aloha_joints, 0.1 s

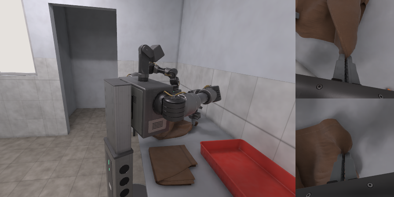R joints 93 -5 -110 72 -66 -4 -21, 593 24 64, 24 4 -97, 18 -98 0, 4. L joints 113 36 -115 95 -66 15 -20, 590 259 197, 13 -15 -98, -16 97 -17, 4. Torso joints 714. Base. Camera -361 -717 638, 50 81 -30, 85 -52 4
[1.964, 0.623, -1.998, 1.653, -1.147, 0.265, -0.346, 0.03, 1.629, -0.094, -1.923, 1.257, -1.156, -0.063, -0.375, 0.03, 0.714, 0.000, 0.000, 0.000]

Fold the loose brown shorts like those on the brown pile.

[1.964, 0.624, -1.998, 1.653, -1.147, 0.266, -0.346, 0.02, 1.608, -0.103, -1.932, 1.253, -1.146, -0.080, -0.370, 0.03, 0.714, 0.000, 0.000, 0.000]
